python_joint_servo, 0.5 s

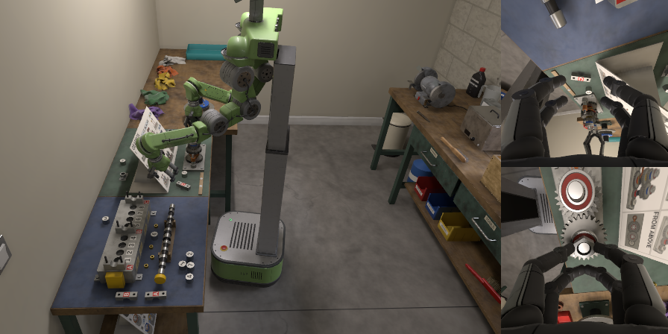R joints -26 -33 53 94 116 152 139, 345 -68 963, 0 0 -100, 100 6 0, 24, tips 19 -20 146, 18 20 147, -18 5 141, -18 -5 141. L joints 42 -19 84 30 132 152 -114, 373 373 972, -9 -42 -91, 98 -21 0, 55, tips 19 36 146, 18 -36 146, -18 -35 146, -18 35 147. Torso joints 822. Base. Camera -120 1704 2023, 7 -81 -58, -99 -11 5
right.servo_j([-0.452, -0.576, 0.928, 1.644, 2.032, 2.655, 2.421])
right.gripper.move(0.024)
right.move_thumb(0.019, -0.020, 0.146)
right.move_index(0.018, 0.020, 0.147)
right.move_middle(-0.018, 0.005, 0.141)
right.move_ring(-0.018, -0.005, 0.141)
left.servo_j([0.727, -0.339, 1.471, 0.525, 2.309, 2.661, -1.982])
left.gripper.move(0.055)
left.move_thumb(0.019, 0.036, 0.146)
left.move_index(0.018, -0.036, 0.146)
left.move_middle(-0.018, -0.035, 0.146)
left.move_ring(-0.018, 0.035, 0.147)
torso.move(0.822)
base.move(0.000, 0.000, 0.000)

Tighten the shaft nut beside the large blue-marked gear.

right.servo_j([-0.450, -0.578, 0.932, 1.642, 2.031, 2.658, 2.416])
right.gripper.move(0.037)
right.move_thumb(0.019, -0.029, 0.146)
right.move_index(0.018, 0.028, 0.146)
right.move_middle(-0.018, 0.020, 0.144)
right.move_ring(-0.018, -0.020, 0.144)
left.move_thumb(0.019, 0.035, 0.146)
left.move_index(0.018, -0.035, 0.146)
left.move_ring(-0.018, 0.034, 0.147)
